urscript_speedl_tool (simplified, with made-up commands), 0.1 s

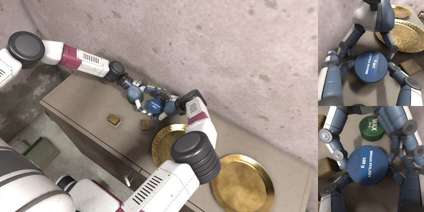R 25 819 500, -56 77 31, 45 -4 89, 67, tips 0 -46 144, 23 78 145, 0 38 146, -23 89 139. L 2 793 506, 74 58 -34, -42 2 -91, 73, tips 0 47 145, 23 -86 142, 0 -44 146, -23 -82 144. Camera 837, 3 84 54, 100 -3 0

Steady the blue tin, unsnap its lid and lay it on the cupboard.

right: speedl(in_tool([0.000, 0.000, 0.000, 0.00, 0.00, 0.00]), a=5)
right: rq_move(149)
right: set_thumb([0.000, 0.000, 0.000])
right: set_index([0.000, 0.000, 0.000])
right: set_middle([0.000, 0.000, 0.000])
right: set_ring([0.000, 0.000, 0.000])
left: speedl(in_tool([0.032, 0.002, -0.022, 0.00, 0.00, 0.00]), a=5)
left: rq_move(137)
left: set_thumb([0.000, 0.000, 0.000])
left: set_index([0.000, 0.000, 0.000])
left: set_middle([0.000, 0.000, 0.000])
left: set_ring([0.000, 0.000, 0.000])
